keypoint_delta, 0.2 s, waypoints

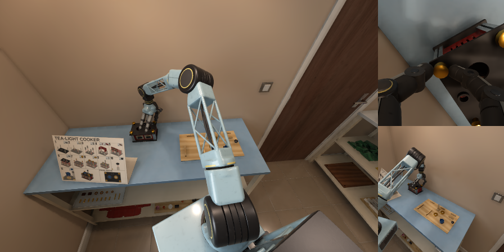R -280 765 835, 0 100 0, -46 0 -89, 21, tips 0 -24 176, 30 124 157, 0 21 178, -30 122 159. Base. Camera 1759, 0 70 71, 100 0 0

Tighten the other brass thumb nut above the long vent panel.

R500500500494500485506500515t500508497i500497503m500487495r500501499 B500500500
